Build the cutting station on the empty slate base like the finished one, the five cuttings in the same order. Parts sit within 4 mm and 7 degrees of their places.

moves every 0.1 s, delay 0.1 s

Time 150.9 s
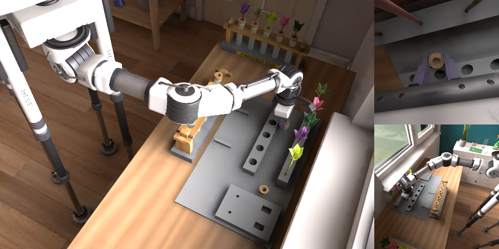C553 R589765445514599492452499412028e500693411

hold
hold
hold
R493493504
R485484507
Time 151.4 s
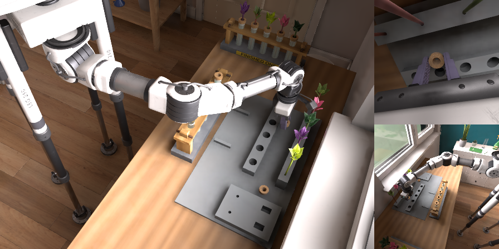C553 R589763445514599492452499412028e500692411

R474474510
R465469512e485475479
R460467511
R457468509
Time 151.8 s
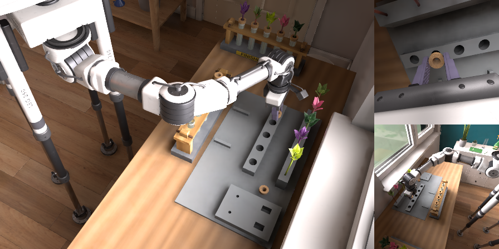C553 R580755449514599492452499412028e496684404

R453471505500499501500
R451475501e476479476
R449479498e473481475
R448483495e471484475
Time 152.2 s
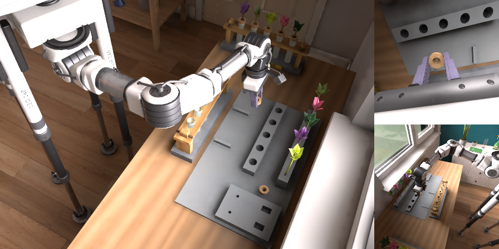C553 R558740452515599492453499412028e486675394

R448486491e468486475
R449489489e467488476
R450491489500499500500e466491477
R451493489e466492480
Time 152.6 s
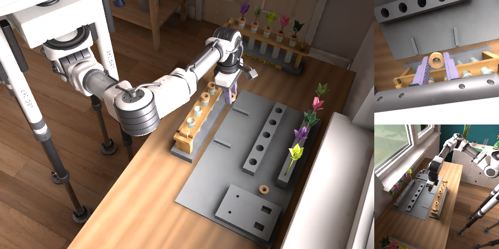C553 R539734450515599492453499412028e472668383

R454496490e467494482
R459499491e471497485
R472507494e481502489
R486513497e492505494
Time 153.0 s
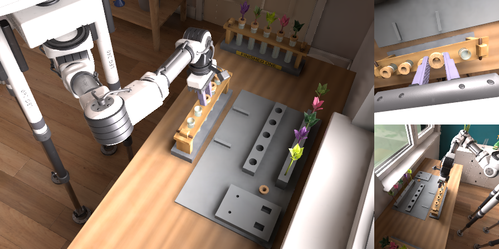C553 R516731445515598492454500411028e458666375

R495510499
R499504499
hold
hold
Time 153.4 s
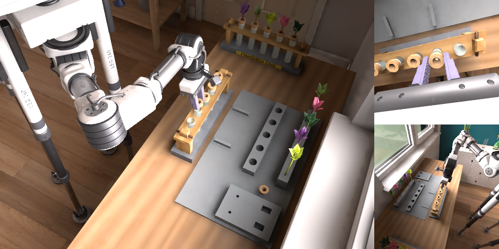C553 R512735444515599492454500411028e456667374

hold
hold
R501504500
R501509500500500501500
R500511501
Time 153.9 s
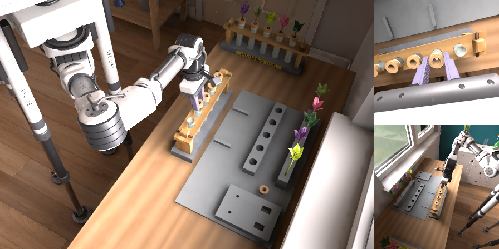C553 R513736444515599492454500411028e456668373

R500510501
R500509500
R500508499
R500505500
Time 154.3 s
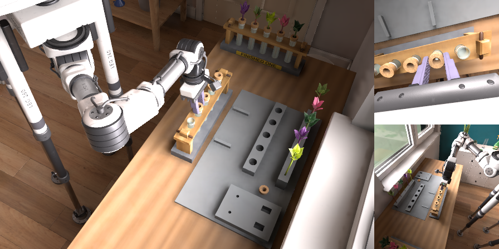C553 R513741444514599492454499411028e458670373

hold
hold
hold
R500502500501500500513
hold
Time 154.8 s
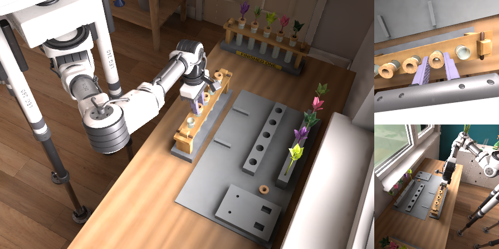C553 R513741444514599492454499411029e458670373

hold
hold
R500494499
R501484498500499500500
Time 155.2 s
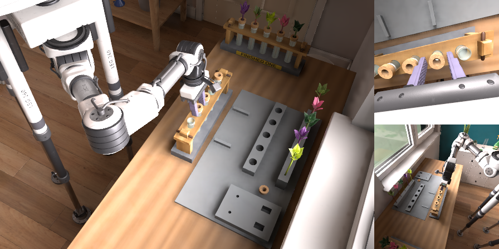C553 R513742444514599492454500411042e457671373

R506481493500495500506e492491499
R513484484500488500500
R519491477500483500500
R521498474500482500500
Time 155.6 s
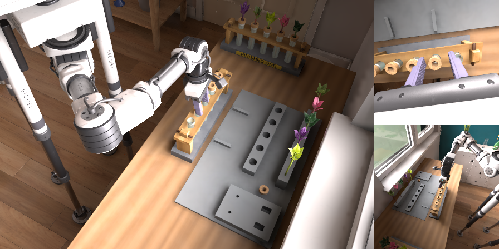C553 R517734440515599494465500406048e454669372

R521502473500482500500
R521504474500482500500e492511494
R521506474500482499500
R521507474499481499500
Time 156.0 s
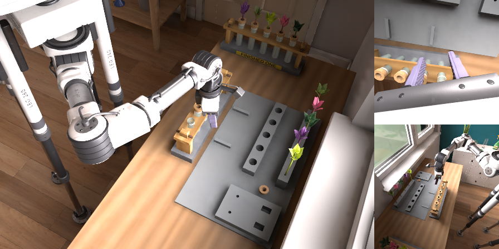C553 R526735428516599499492500400048e450675369

R521507475499481500500
R521507475500482500500
R521507474500482500500e502511499
R521507474500482499500e503509500
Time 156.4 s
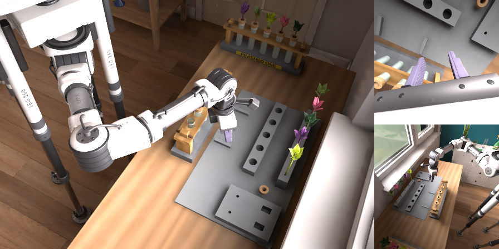C553 R534739417515599504520501402048e449681367

R521508475500481499500e504511500
R521510474500481500500e506510501
R523511473500482500500
R524513472500482499500
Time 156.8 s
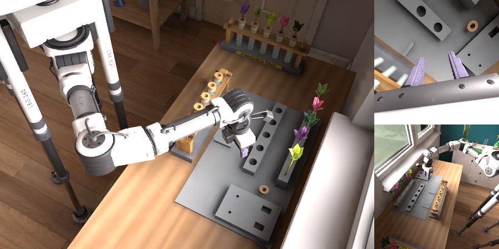C553 R544742405514599509546501411048e451685368

R526517472499482499500
R528522471499483500500
R529527473499486500500e524515511
R528532477500490499500e523515512
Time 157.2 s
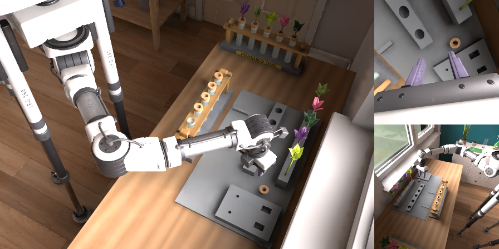C553 R555751393511599512567502426048e459693370

R523531484500494499500
R515526491
R508516496
R502508499
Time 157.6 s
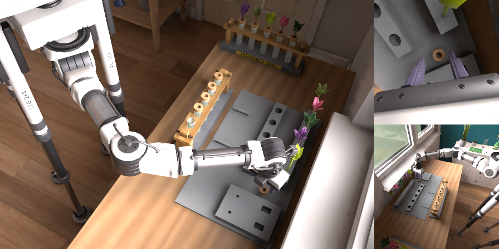C553 R563763386510599513573501431048e467699375

hold
hold
hold
R501507499500500499496
R501515498e500504501
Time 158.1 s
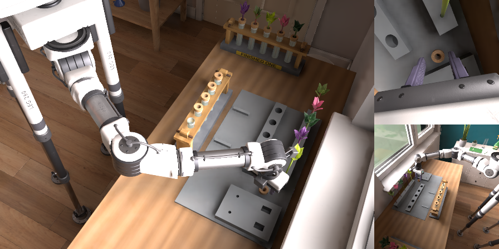C553 R564764386511599513573501431048e467700375

R500518499500500499500
R500515500
R500510500
hold
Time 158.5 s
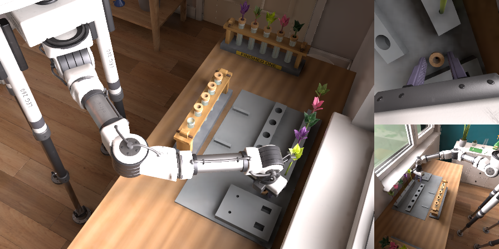C553 R564771386512598513573500431044e467703376

hold
R500499500499501500496
hold
R500500500500500500500
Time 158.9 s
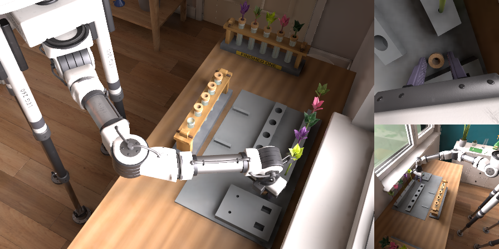C553 R564771386512598512573500431044e467703376

hold
R500500500500500500496
hold
R500500500500500500496
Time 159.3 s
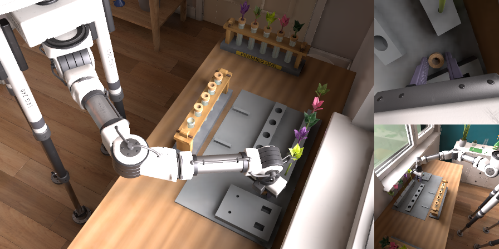C553 R564771386512599512572499431036e467703376

hold
R500500500500500500496
hold
R500500501500500500496
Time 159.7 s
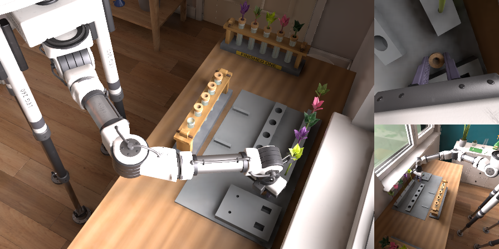C553 R564771386512599512572499431029e467703376

hold
R500499500
R500491499
R500483500
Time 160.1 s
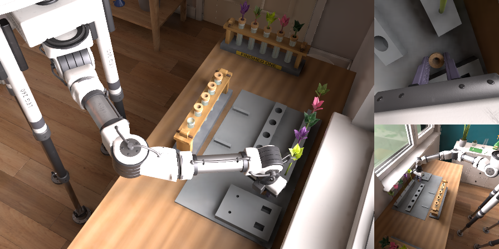C553 R564771386512599512572499431029e467703376

R500480500
R500482500
R500489500
hold
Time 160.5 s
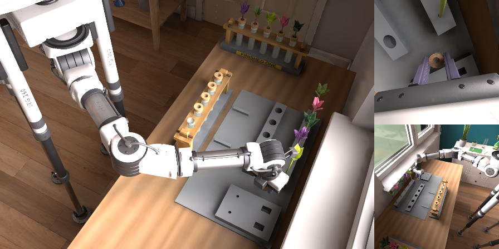C553 R564764386512599512572499431029e467700375

hold
R500500500
R499498501
R493493504
R486486507e488489492
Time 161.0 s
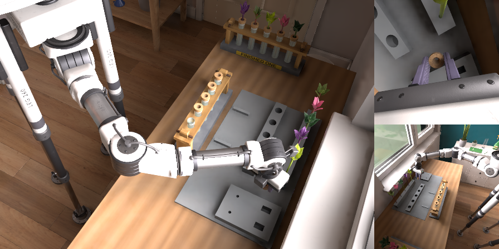C553 R564762386512599512572499431029e467700375

R477476512500503500500e478483487
R469470518501506500500e472483485
R464470523501509501500e470484486
R464470524501511501500e473480489
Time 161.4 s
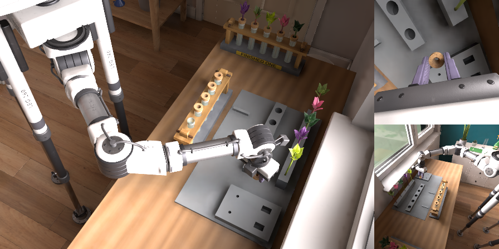C553 R554753391513598511569499428029e458694370

R465475525500514501500e474482491
R467479525500517500500e476483493
R470484524501518500500e480486495
R473487522501518501500e485487497
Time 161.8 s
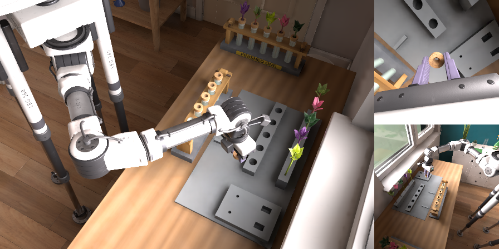C553 R540742402516598508553498415029e446686366

R476490520501518501500e489487499
R478492519500518501500
R480494518500518500500
R481495517501518500500
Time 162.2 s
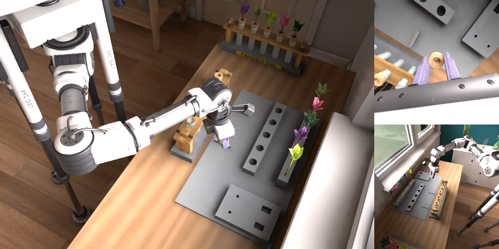C553 R529737411517598504528499404029e440680365

R481497517501518501500
R481497517500518501500e498487502
R482497517500518500500e499485503
R482496517500518500500
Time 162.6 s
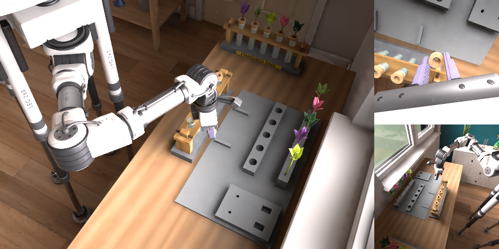C553 R521736419517599499501499400029e439675365

R481496517501518500500
R481497517501518500500
R481497517500518501500
R482498517500517501500
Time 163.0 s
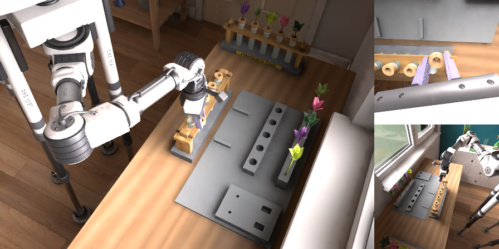C553 R513734426517598495473499404029e438670367

R486502513500513500500e504490504
R491506508500508500500e503494503
R496505504500504500500
hold
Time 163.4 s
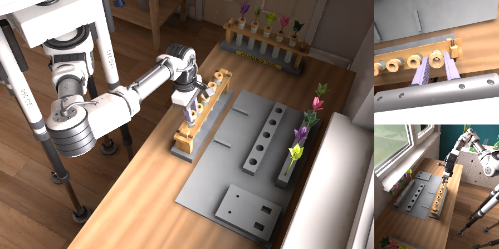C553 R507735432515598491455499411029e440666368

hold
hold
R500504500
R500509500
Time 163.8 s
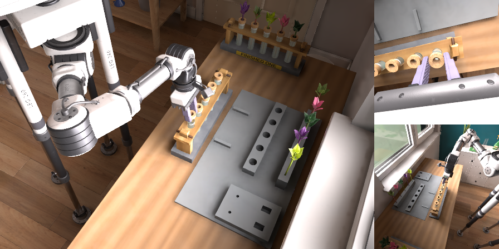C553 R506735432515598491454499411029e441666369

R500511500
R500510500
R500509500
R500508500
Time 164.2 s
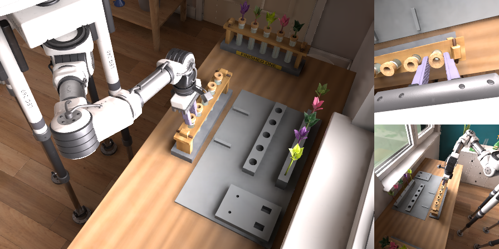C553 R506739432515598491454499411029e442668368

R500505500
hold
hold
R500502500500500501513
hold
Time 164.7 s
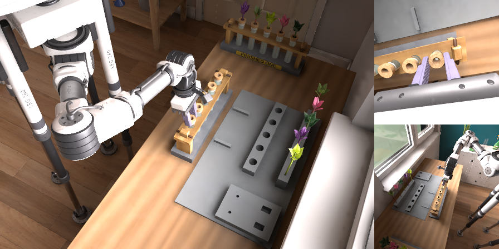C553 R506741432515598491454499411029e442669368

hold
hold
hold
hold
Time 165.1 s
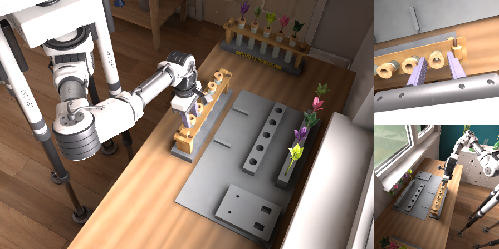C553 R506742432514599491454498411042e443669368

R501493500
R502483500
R513478504499500497460e506486506
R533480510496500492460e523488510
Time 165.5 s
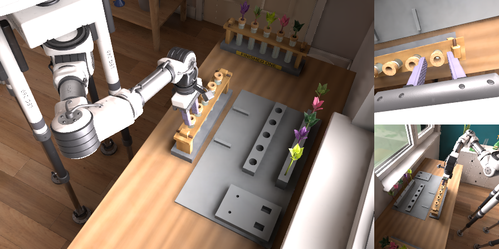C553 R507737432515598491454499411042e442668368

R548486514494500488460e540504514
R555494516494501487466e545510516
R556499516494501487500e544504520
R556501517494500486500e541500524
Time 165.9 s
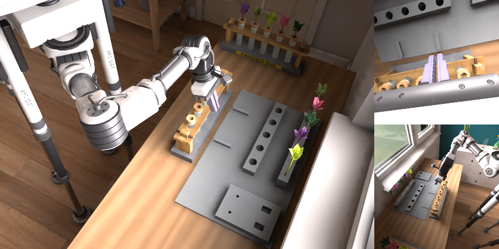C553 R528732438531594483453499412000e457668374

R557502517493500486500e539500525
R557503516493500486500e538502528
R556502516493500486500e536504529
R556502517494500486500e534506530
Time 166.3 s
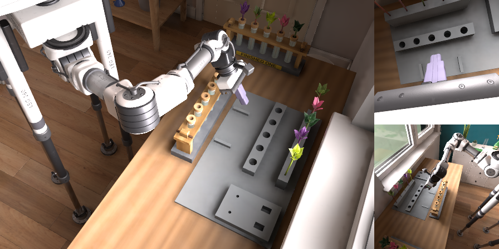C553 R550733444546585474453499412000e474668385

R556502517494500486520e532507531
R555502516493500486500e531510533
R555503516493500486500e529513533
R554503516494500486500e527515534
